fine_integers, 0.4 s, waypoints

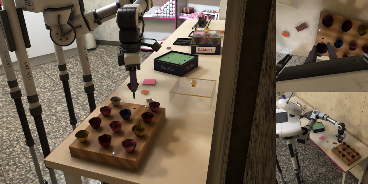R 675 2 134, 0 0 -100, 77 -63 0, 33. Base. Camera 1292 -541 510, -66 60 -44, 69 72 -6
67468,195,13393,28383,13442,55,3283,0,0,0

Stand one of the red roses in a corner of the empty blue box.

65354,7915,16800,28389,13436,70,3006,-2,-1,0
